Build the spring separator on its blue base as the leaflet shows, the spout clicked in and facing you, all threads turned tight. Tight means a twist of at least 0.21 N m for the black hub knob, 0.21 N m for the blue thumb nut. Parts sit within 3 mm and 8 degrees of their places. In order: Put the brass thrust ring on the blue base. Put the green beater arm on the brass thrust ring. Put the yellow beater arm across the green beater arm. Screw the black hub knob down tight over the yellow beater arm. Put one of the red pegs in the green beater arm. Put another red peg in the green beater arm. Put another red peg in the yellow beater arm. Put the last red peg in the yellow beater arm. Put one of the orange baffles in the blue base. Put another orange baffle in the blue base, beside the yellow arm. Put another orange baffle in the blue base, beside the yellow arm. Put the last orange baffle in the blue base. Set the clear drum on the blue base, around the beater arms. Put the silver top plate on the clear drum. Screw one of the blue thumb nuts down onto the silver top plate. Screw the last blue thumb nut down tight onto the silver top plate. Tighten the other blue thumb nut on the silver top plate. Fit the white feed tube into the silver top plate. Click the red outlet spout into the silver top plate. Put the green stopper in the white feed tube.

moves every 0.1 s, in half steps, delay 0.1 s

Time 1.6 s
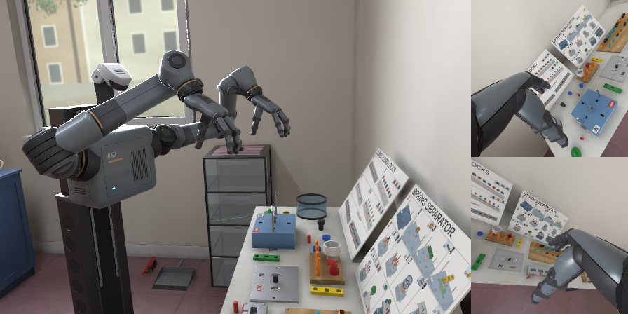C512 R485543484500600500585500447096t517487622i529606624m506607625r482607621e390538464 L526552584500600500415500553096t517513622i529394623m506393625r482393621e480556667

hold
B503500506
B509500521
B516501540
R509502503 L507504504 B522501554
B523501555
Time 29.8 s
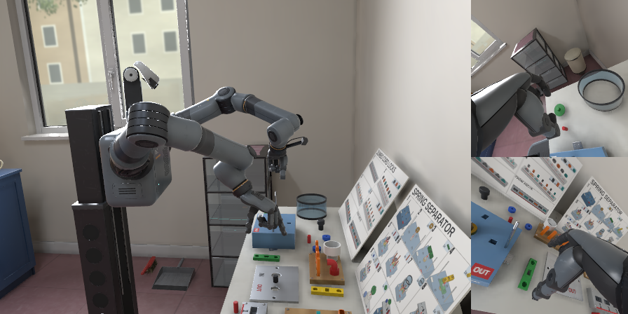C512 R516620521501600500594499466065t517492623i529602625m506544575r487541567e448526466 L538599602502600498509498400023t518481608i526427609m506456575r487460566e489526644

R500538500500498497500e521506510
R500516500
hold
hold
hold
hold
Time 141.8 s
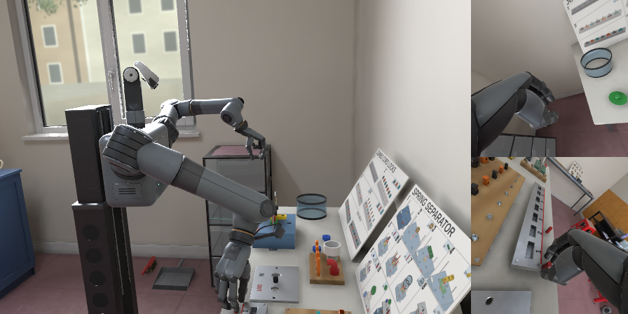C512 R494635457501600500447501415021t517528624i525565624m506566624r487540566e438538457 L518589656500600501403500478021t517472623i525434625m506434625r487460567e421539703

hold
hold
Rt500504500i500498500m500498500
Rt500506500i500496500m500495500
Rt500506500i500496500
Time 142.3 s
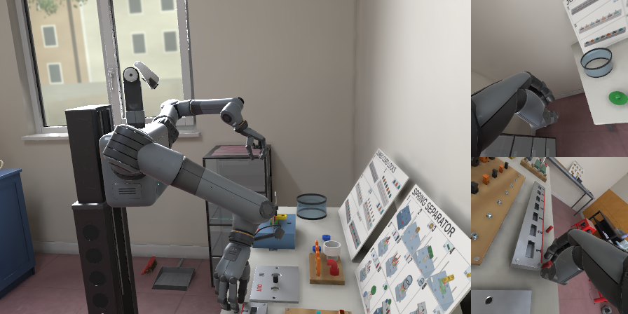C512 R494635457501600501447501415018t517530624i525565625m506564624r487540566e438538457 L518589656500600501403500478021t517472623i525434625m506434625r487460567e421539703

Rt500506500i500495500m500495500
Rt500506500i500495500m500495500
Rt500506500i500495500m500495500
Rt500501500i500495500m500499500
Rt501505498i500499499m500498499
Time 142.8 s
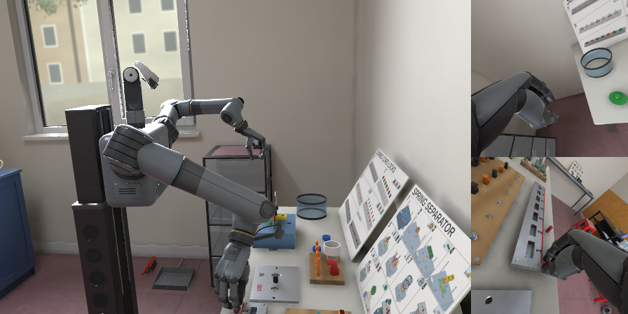C512 R494635457501600500447501415005t516537625i524558625m506558625r487540566e438538457 L518589656500600501403500478021t517472623i525434625m506434625r487460567e421539703

Rt501512495i500496498m500495497r500500499
Rt502516495i500495498m500493497r500500497
Rt501514495i499494498
Rt501512496r500500497
Ri499493498r500500497
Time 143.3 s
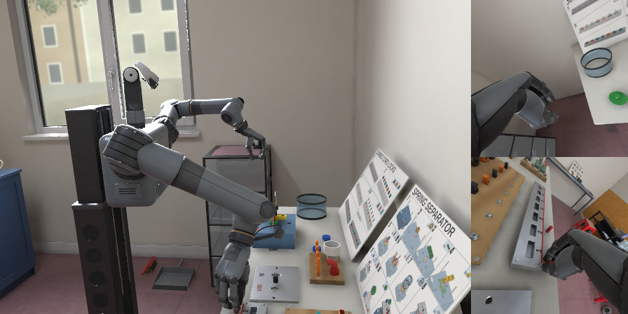C512 R494635457501600501447501415002t517540623i524558625m506558625r487540563e438538457 L518589656500600501403500478021t517472623i525434625m506434625r487460567e421539703

hold
Rr500500497
R500496500
R500478500500498500500m500493497r500501497
R503454506500496500500
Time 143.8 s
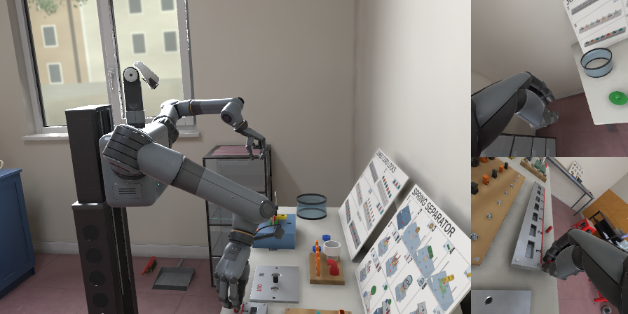C512 R494635457501600500447501415002t517540623i524558625m506558625r487540559e438538457 L518589656500600501403500478021t517472623i525434625m506434625r487460567e421539703

R507432521500492500500
R513420535500490500500r500501499
R521420553500486500500t501514495i499492497m500492496
R526426570499484501500t501516494m500491496r500501499
R531436577499482501500i499491496m500490495r500501499
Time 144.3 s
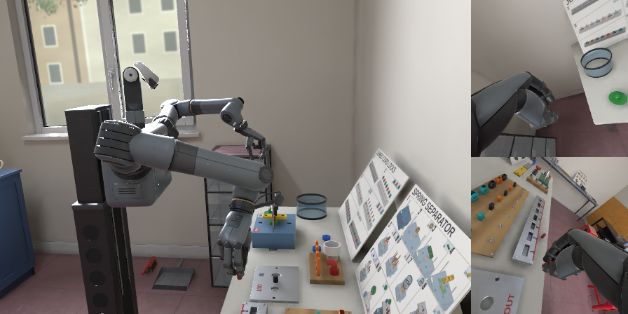C512 R497615467502600501456501410002t517540623i524557625m506558625r487542557e433534457 L518589656500600501403500478021t517472623i525434625m506434625r487460567e421539703

R534444583500480500500t501517494
R532452587500480500500t501514495i499493497m500492496e548474528
R534458589500478500500t500511496i500495498m500493497e554474533
R537462591500478500500t501512496i500494498e556474537
R537466594500478500500
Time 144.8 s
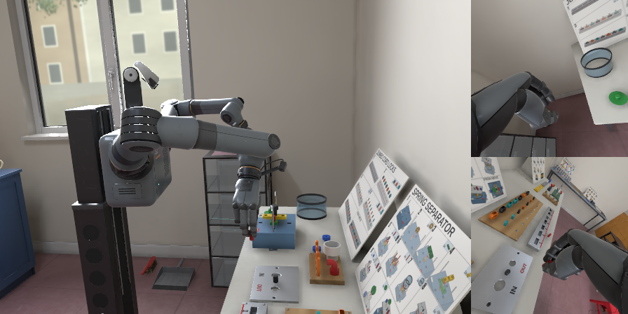C512 R506601490502600500474500403002t517539623i524557624m506558624r486543556e445528463 L518589656500600501403500478021t517472623i525434625m506434625r487460567e421539703

R535470596499476499500
R535476596499476499500
R537480594500476500500
R538484596500476500500t501513495
R538488598501476499500t501515494i499492497m500491496e552486567
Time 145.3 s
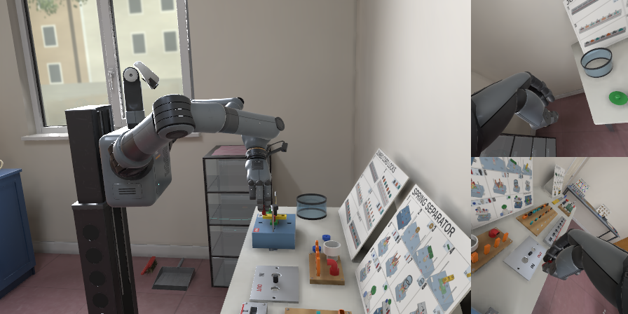C512 R517594516502600499496499400002t517539624i524557624m506558624r486543556e461523476 L518589656500600501403500478021t517472623i525434625m506434625r487460567e421539703

R538492598501478499500t501517494
R537496597500478500500
R537504597500480500500
R538514596500482497500m500490495
R535526593500482497500
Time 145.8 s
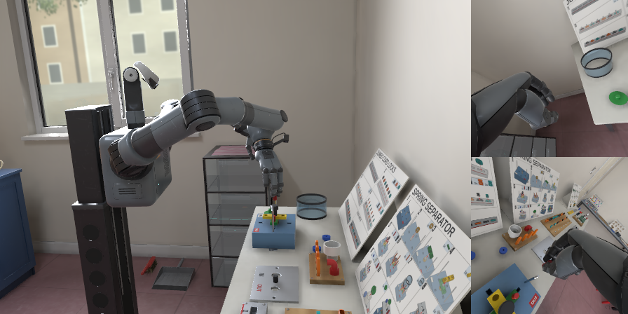C512 R527593543502600498516498401001t517540624i524557624m506558625r486543556e475522496 L518589656500600501403500478021t517472623i525434625m506434625r487460567e421539703

R532542584501484499500
R528556572501486499500
R519562544500490500500
R510560518501494499500
R503550503501496499500
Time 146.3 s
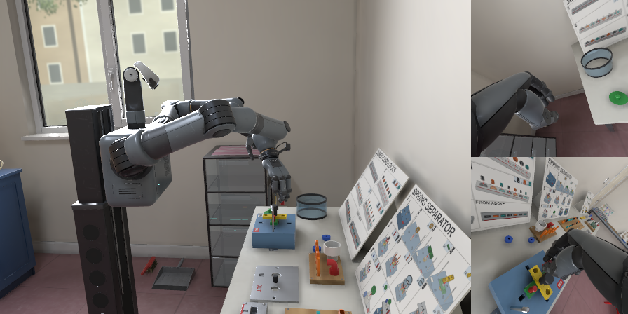C512 R535606562502600498529498404001t517540624i524557624m506558625r486543556e484530514 L518589656500600501403500478021t517472623i525434625m506434625r487460567e421539703

R499534499
R499518499
hold
hold
hold
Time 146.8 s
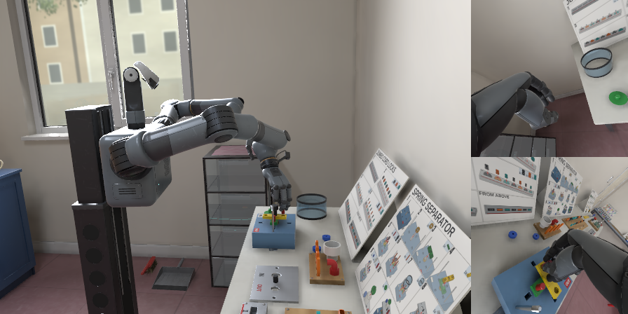C512 R535613562502600499530498405001t517540624i524557624m506558625r486543556e486534516 L518589656500600500403500478021t517472623i525434625m506434625r487460567e421539703

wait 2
R500502500497500500500
R501504499494500503500
R501506499497500503500
R500510500
R500514500
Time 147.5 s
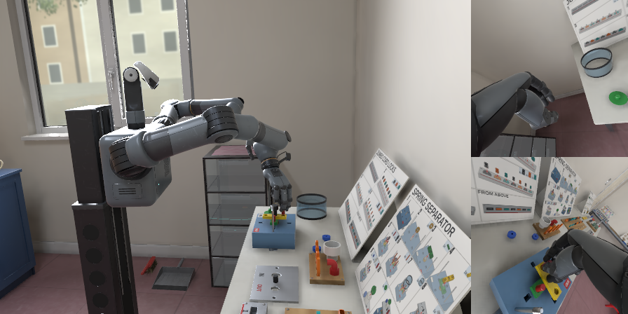C512 R535614562501600496530496405001t517540624i524557624m506558625r486543556e486535517 L518589656500600500403500478021t517472623i525434625m506434625r487460567e421539703

R500516500
R500512500
hold
hold
Rt500512496i500494498m500492497
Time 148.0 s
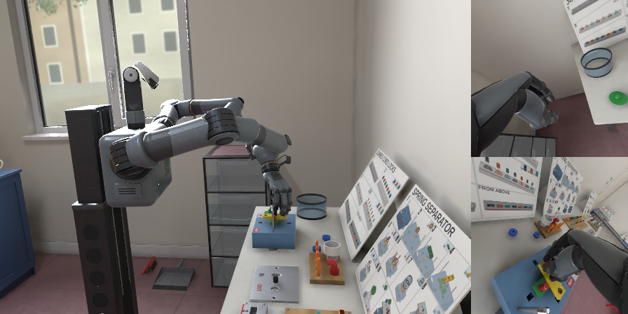C512 R535616562501600497530496405001t517540624i524557624m506558624r486543556e487536517 L518589656500600500403500478021t517472623i525434625m506434625r487460567e421539703

Rt500504499i500498499m500497499
Rt500499500i500501500m500501500
Rt500499500i500501500m500501500
Rt500498500i500502500m500502500
Rt500498500i500502500m500503500
Rt500493500i501506500m500506500r500499502
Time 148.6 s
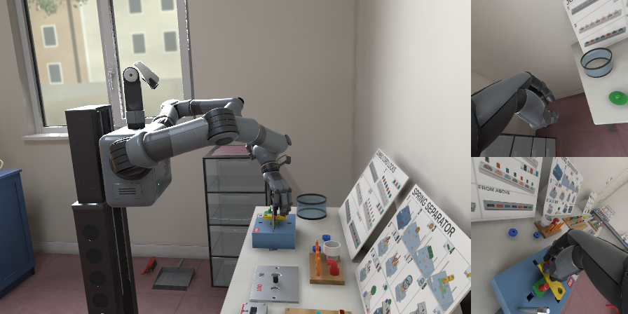C512 R535616562501600497530496405006t517537624i525559624m506560625r486543556e487536517 L518589656500600501403500478021t517472623i525434625m506434625r487460567e421539703

Rt500491499i501509500m500509499r500499505
Ri501506500m500505500r500497506
Rt500496500i500501500m500501500r500498506
Rr500499505
Rm500498500r500500504
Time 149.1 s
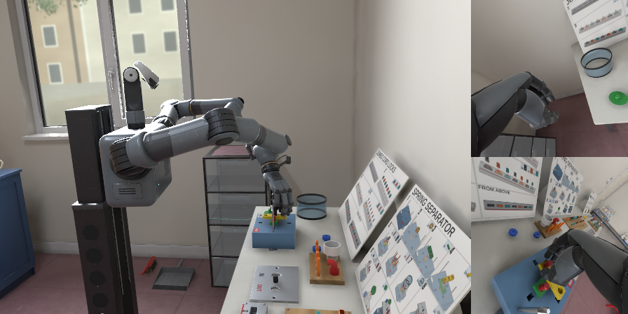C512 R535617562501600497530496405022t517528623i525566624m506567624r487540563e487536517 L518589656500600501403500478021t517472623i525434625m506434625r487460567e421539703

hold
hold
R500480500
R499458496
R491442480
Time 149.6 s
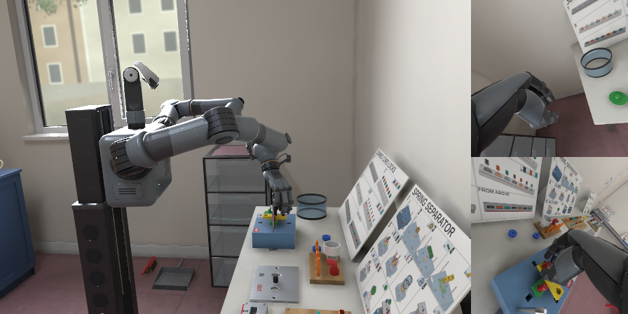C512 R535614562501600497530496405021t517528624i525565624m506565624r487540566e487535517 L518589656500600500403500478021t517472623i525434625m506434625r487460567e421539703

R484436459500502500500
R476442432500504500500e468454438
R470456410500506500500
R465470399501506501500
R462478396501506501500
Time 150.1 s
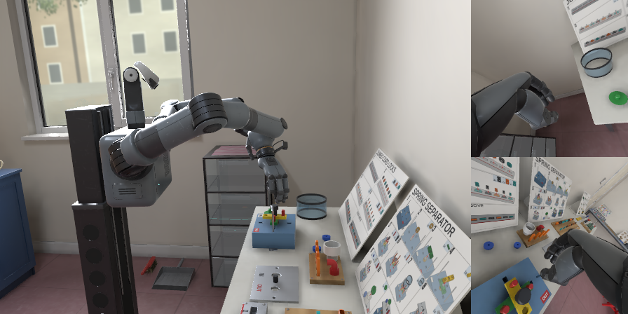C512 R529599545502600497527497404021t517528624i525565624m506565624r487540566e479525503 L518589656500600500402500478021t517472623i525434625m506434625r487460567e421539703

R463486394499506501500
R463490394499506501500
R462496396500506500500
R460500395500508500500
R462502393500508503500
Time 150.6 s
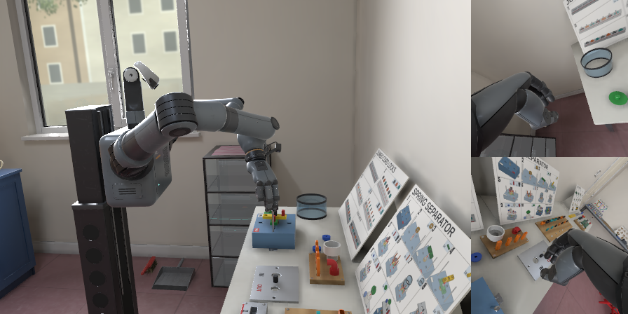C512 R518596517502600498522498402021t517528624i525565624m506565624r487540566e462522478 L518589656500600500402500478021t517472623i525434625m506434625r487460567e421539703

R462504393500508503500e417510439
R462508396500508500500
R463508397500508500500
R462512396500508500500
R462516396500508500500
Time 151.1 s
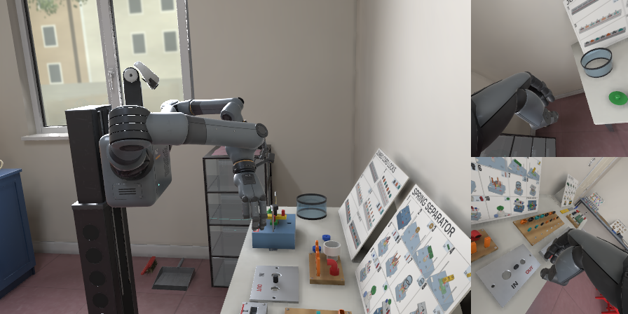C512 R508598488502600499515499401021t517528624i525565624m506565624r487540566e439527461 L518589656500600500403500478021t517472623i525434625m506434625r487460567e421540703

R462518396500508500500
R463520397499508501500
R463524397499508501500
R465528399500506500500
R463532400500506500500
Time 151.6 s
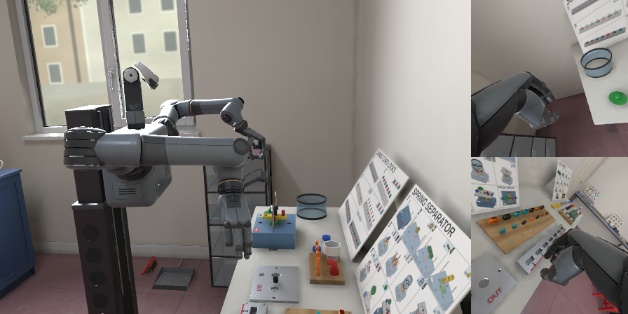C512 R497604459501600500507500400021t517528624i525565624m506565624r487540566e415536455 L518589656500600500403500478021t517472623i525434625m506434625r487460567e421540703

R463538403500506500500
R466546409500506500500e456520502
R469556414e470518502
R476564430500504497500
R482568449
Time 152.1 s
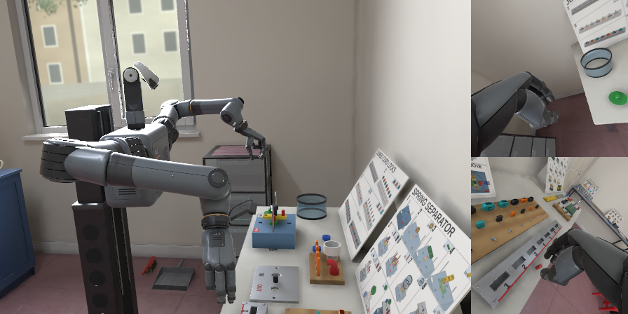C512 R488617434501600500503500400021t517528624i525565624m506565624r487540566e402542455 L518589656500600500403500478021t517472623i525434625m506434625r487460567e421540703

R491558475500502500500
R497542492
R500520500
R500506503
hold
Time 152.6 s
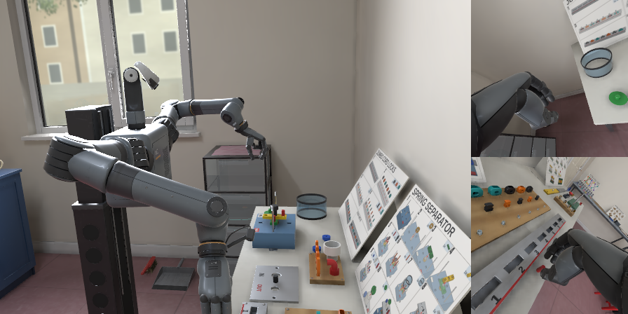C512 R487629429501600501502501400021t517528624i525565624m506565624r487540566e405541454 L518589656500600501403500478021t517472623i525434625m506434625r487460567e421540703

hold
hold
R500504500
R500512500
R500522500
R500528500
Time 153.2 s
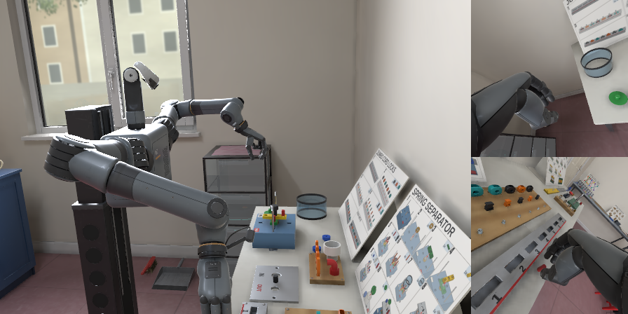C512 R487630429501600501501501400021t517528624i525565624m506565624r487540566e406541454 L518589656500600501403500478021t517472623i525434625m506434625r487460567e421540703

R500524500
R499518501
R499510501
hold
hold
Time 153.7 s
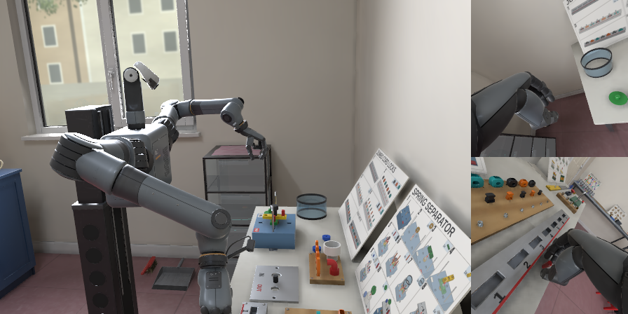C512 R487635429501600501501501400021t517528624i525565624m506565624r487540566e410540454 L518589656500600501403500478021t517472623i525434625m506434625r487460567e421540703

Rt500503500i500498500m500497500
Rt500506500i500496500m500495500
Rm500495500
Rt500505500i500496500m500495500
Rt500505500i500496500m500495500
Rt500505500i500496500m500495500
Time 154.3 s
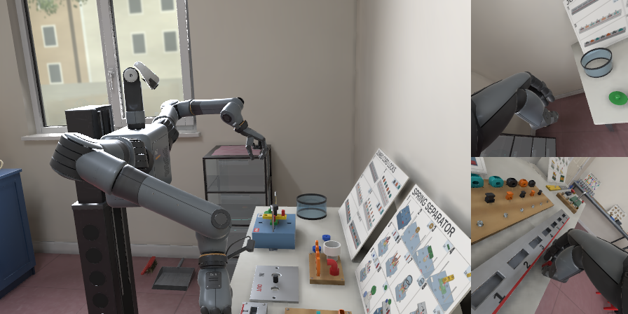C512 R487635429501600501501501400009t517534624i525561624m506559625r487540566e410540454 L518589656500600501403500478021t517472623i525434625m506434625r487460567e421540703

Rt500505500i500496500m500495500
Rt500500499m500500499
Rt501508497i500498499m500497498
Rt502515495i500495498m500494497r500500497
Rt502517494i500494497m500493497
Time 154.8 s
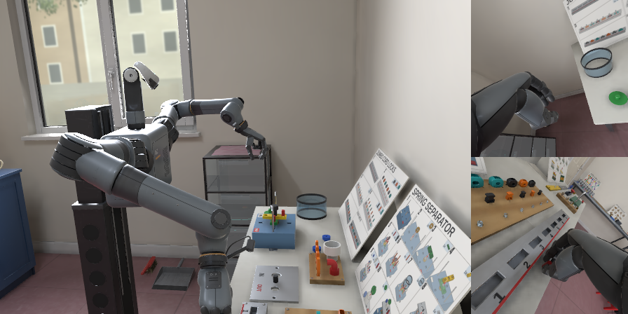C512 R487635429501600501501501400004t517537623i524558625m506557624r487540566e410540454 L518589656500600501403500478021t517472623i525434625m506434625r487460567e421540703

Rt501512496i500494498m500494497r500500497
Rr500500497
Rr500500497
Rr500500497
R500496500
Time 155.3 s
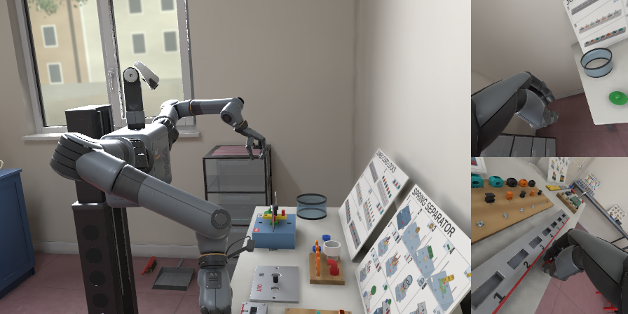C512 R487635429501600501501501400002t517539623i525559625m506556624r487540561e410540454 L518589656500600501403500478021t517472623i525434625m506434625r487460567e421540703

R501476501i499492497r500501497
R502454507500502500500e480496503
R506432528499504499500t501512496r500501498
R511422552499504501500t501513495m500494497r500501499
R518426573499504501500t502515494i499491497m500493497r500501499
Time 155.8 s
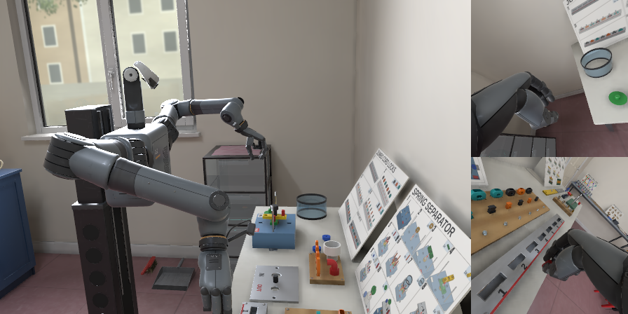C512 R487624434502600500500500400002t517539623i525558624m506556624r487541558e406540455 L518589656500600501403500478021t517472623i525434625m506434625r487460567e421539703

R522438586499506501500t502516494r500501499
R525450594497508500500r500501499
R527458599499508499500
R527464601500508500500i499490496
R527468604499508501500
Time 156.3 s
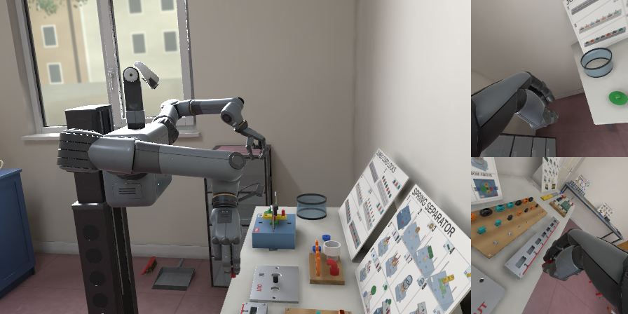C512 R493609458502600498493498400001t517539623i525559624m506555624r486543556e412537454 L518589656500600501403500478021t517472623i525434625m506434625r487460567e421539703

R527474607499508501500
R527478607499508501500e594474521
R527480604499508499500e595472531
R527482604499508499500e595476540
R527486607500508500500e598480548
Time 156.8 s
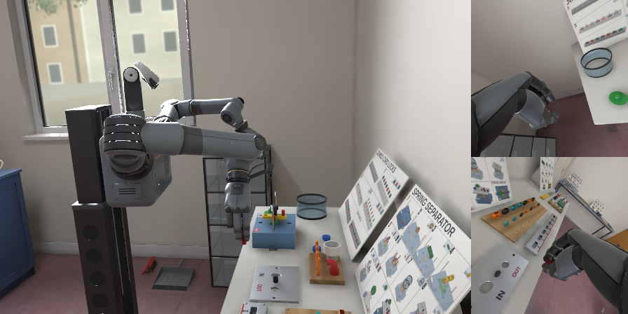C512 R501602486502600496485497401001t517539623i525558624m506555624r486543556e436531459 L518589656500600501403500478021t517472623i525434625m506434625r487460567e421539703

R527488607499508501500
R527490607497508500500e591480567
R526492606499508499500e582470582
R524494607500508500500e569456595
R524496607500508500500e562462602
